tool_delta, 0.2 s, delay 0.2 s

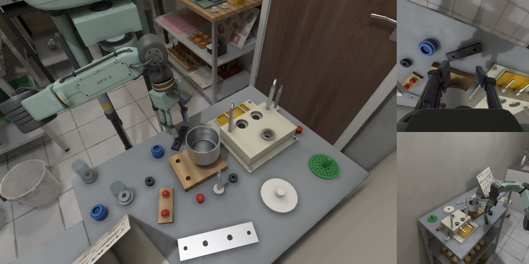R -93 523 448, 15 98 -13, 61 1 79, 56. Base. Camera 609, -4 78 62, 100 6 0

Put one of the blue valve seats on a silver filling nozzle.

R528412501497521479500 B500500500
